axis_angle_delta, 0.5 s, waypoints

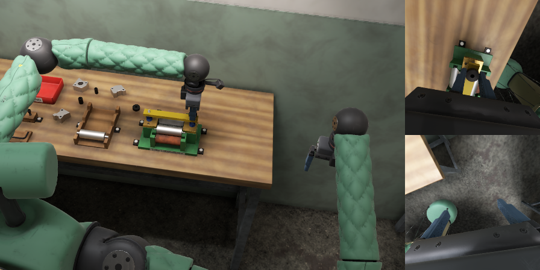R 510 -714 235, 0 0 -100, 0 -100 0, 110. L 697 -254 148, 0 0 -100, -99 -15 0, 28. Base. Camera -305 -482 1228, 64 12 -76, 25 -97 6

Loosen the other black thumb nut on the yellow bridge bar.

right position: 0.0 0.0 0.0; rotation: -0.73 0.69 0.00 0.1
left position: 0.0 0.2 0.0; rotation: 0.00 0.00 1.00 64.5; gripper: 1.7
